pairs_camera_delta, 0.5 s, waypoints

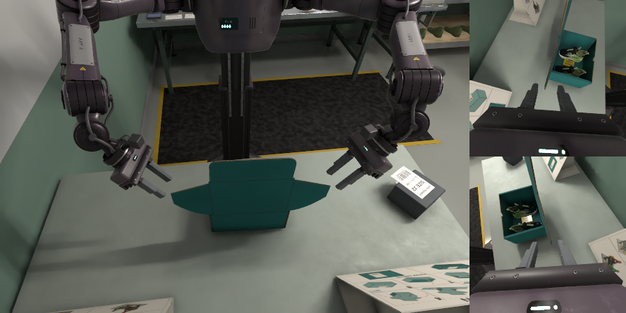R -183 74 713, 62 59 52, -16 74 -65, 41. L 264 55 724, -59 64 49, -26 -73 64, 39. Base. Camera 839, -1 -66 -75

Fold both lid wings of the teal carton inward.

R: position x=+1 y=+1 z=+0 rotation rx=+0.1 ry=+0.0 rz=+0.1 | L: position x=-1 y=+0 z=+0 | base forward=+0 left=+0 turn_left=+0.0
